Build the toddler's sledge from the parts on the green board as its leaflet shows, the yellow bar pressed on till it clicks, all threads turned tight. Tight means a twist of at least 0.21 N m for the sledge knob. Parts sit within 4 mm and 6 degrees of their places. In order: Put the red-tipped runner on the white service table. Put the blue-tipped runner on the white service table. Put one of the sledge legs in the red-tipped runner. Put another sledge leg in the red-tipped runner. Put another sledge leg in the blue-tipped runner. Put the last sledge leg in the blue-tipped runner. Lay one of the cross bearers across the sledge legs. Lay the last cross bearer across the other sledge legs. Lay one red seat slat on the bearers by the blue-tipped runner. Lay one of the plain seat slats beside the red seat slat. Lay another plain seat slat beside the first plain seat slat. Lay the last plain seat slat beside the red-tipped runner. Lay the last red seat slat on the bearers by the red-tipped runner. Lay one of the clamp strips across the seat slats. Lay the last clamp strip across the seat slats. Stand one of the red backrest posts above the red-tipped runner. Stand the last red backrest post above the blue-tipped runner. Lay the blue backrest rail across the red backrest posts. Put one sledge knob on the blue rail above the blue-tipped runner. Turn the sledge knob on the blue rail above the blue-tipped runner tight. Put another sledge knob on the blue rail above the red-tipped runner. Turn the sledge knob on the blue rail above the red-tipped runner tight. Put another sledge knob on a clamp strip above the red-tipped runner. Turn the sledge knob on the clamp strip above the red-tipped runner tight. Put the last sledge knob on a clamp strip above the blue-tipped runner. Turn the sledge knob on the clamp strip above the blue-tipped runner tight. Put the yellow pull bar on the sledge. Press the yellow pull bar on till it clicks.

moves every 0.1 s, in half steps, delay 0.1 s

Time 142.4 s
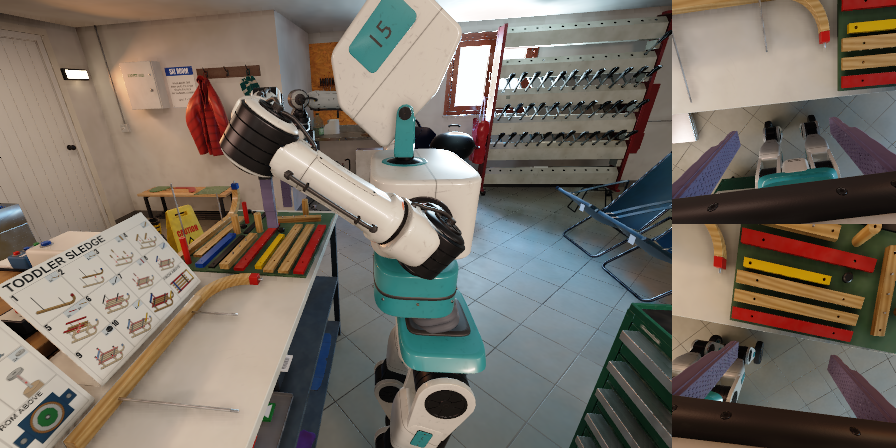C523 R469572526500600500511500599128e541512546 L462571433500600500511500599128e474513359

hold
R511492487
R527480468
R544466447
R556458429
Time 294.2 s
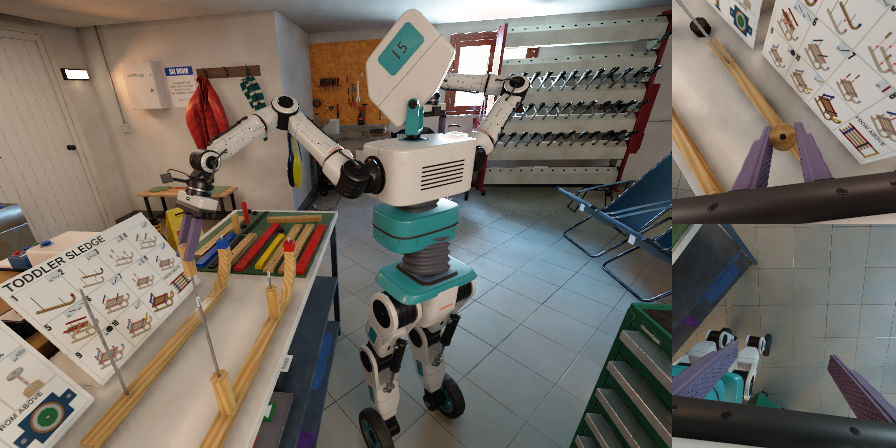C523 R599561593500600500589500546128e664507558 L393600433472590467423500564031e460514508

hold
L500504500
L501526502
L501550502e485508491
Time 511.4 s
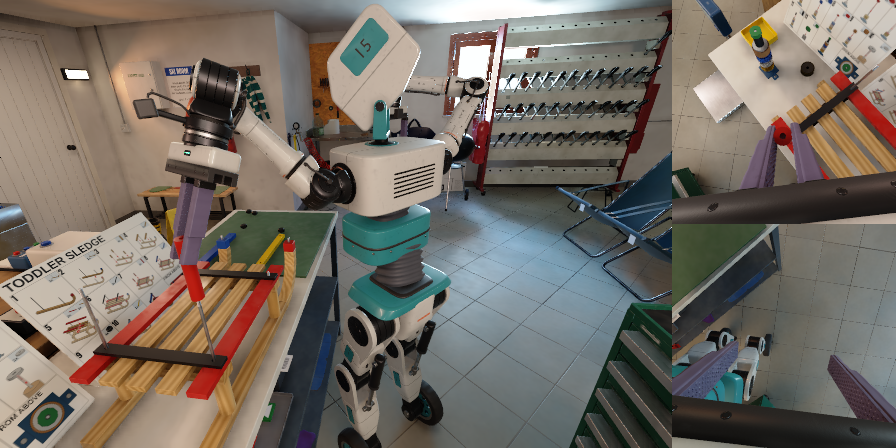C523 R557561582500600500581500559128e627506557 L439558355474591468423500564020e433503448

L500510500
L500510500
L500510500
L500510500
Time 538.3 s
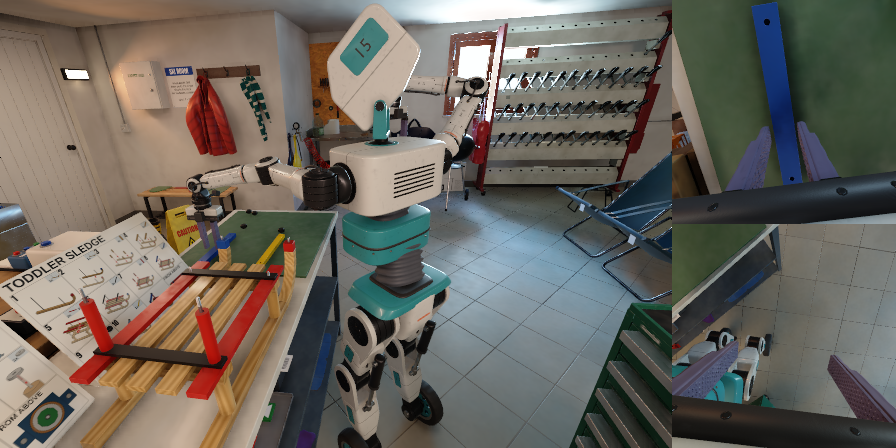C523 R557561582500600500581500559128e627506557 L370641527500600500599500483038e442560510

L500526500
L500526500
L500516500
hold
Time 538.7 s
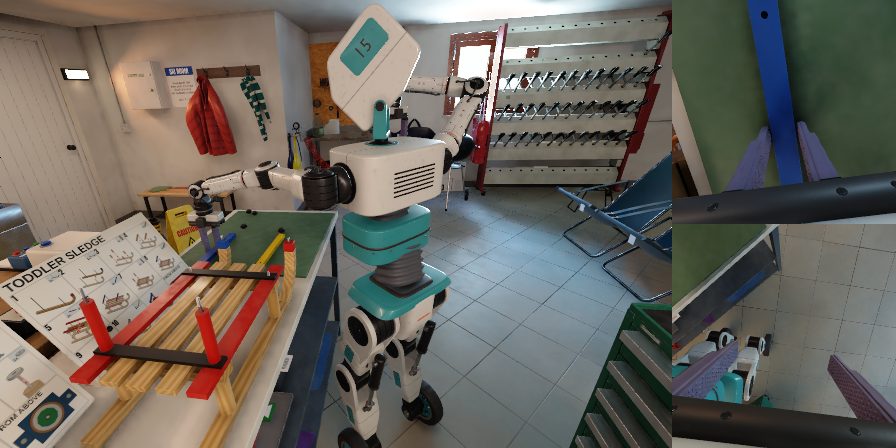C523 R557561582500600500581500559128e627506557 L370647527500600500598500483038e441564510

hold
L500498500500498500462
hold
L500500500
hold
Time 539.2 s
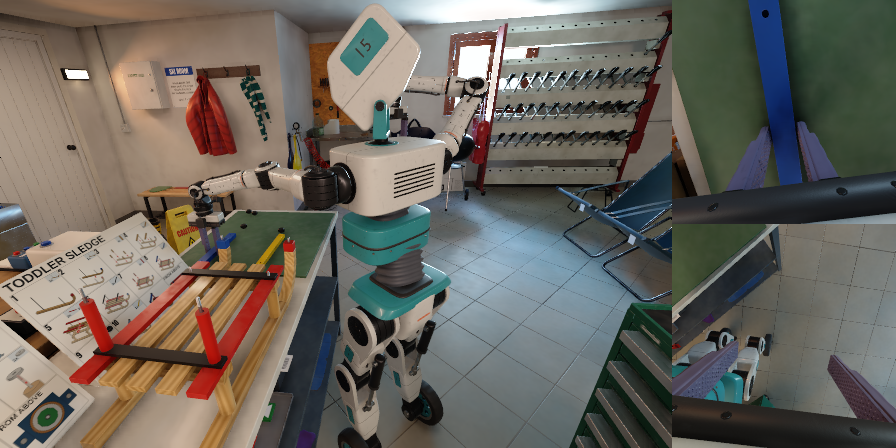C523 R557561582500600500581500559128e627506557 L370647527500600500599500484032e441564510

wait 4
L500502500
hold
hold
L500480500e500480502
L500456500
L500444502
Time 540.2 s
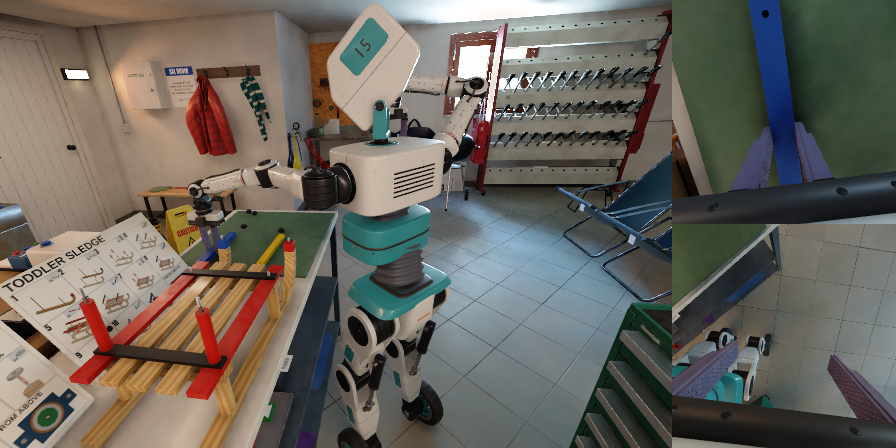C523 R557561582500600500581500559128e627506557 L369642527500600500599500484031e441561510

L502452500
L500472500
hold
hold
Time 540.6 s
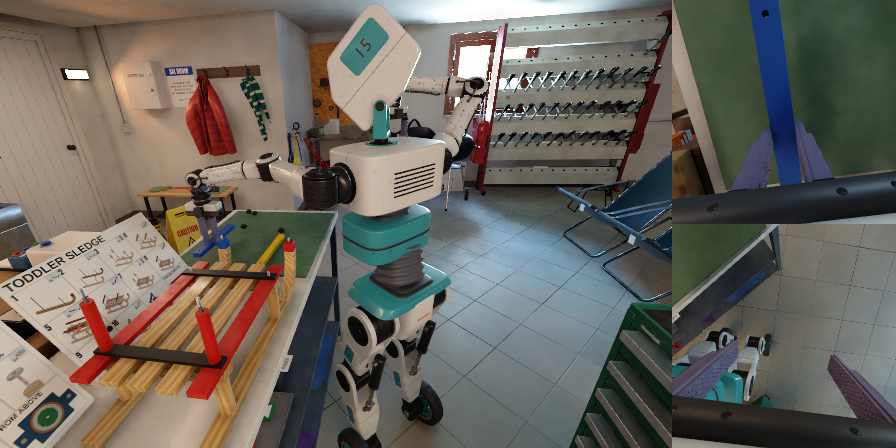C523 R557561582500600500581500559128e627506557 L370636527500600500599500484031e442557511

hold
L502468491500498500500
L507438478500494500500
L520422454500484500500
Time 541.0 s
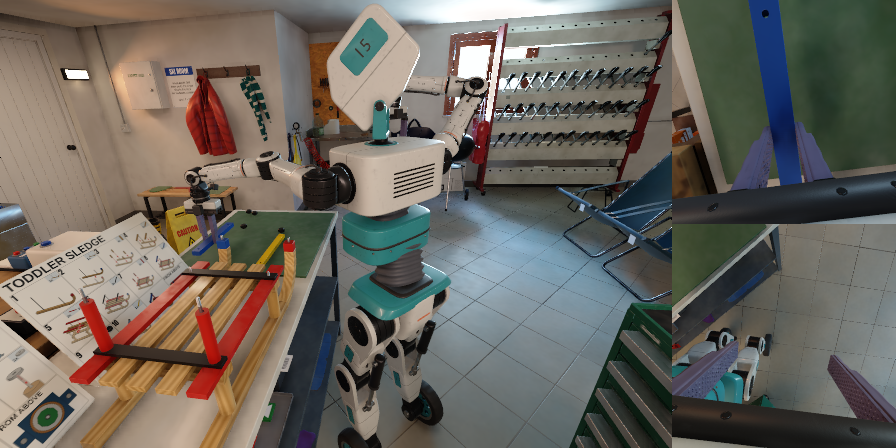C523 R557561582500600500581500559128e627506557 L370631525500600500599500485031e443556511

L528422429500476500500e537444516
L534428411500472498500e533446510
L538438402498470499500e529456507
L537444398498468499500e523462503
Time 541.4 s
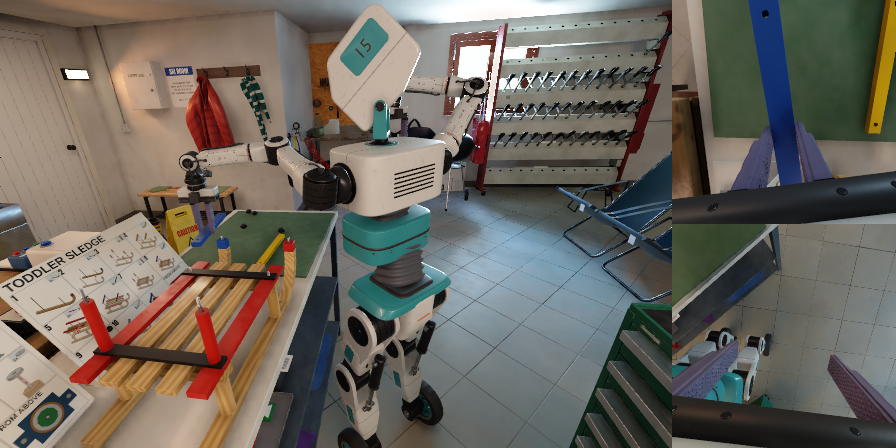C523 R557561582500600500581500559128e627506557 L376615509500600501600500504031e450545514

L539448398498466499500e516464498
L539448398498466499500e509466494
L538448396498468499500e502466489
L538450396500468498500e494468485
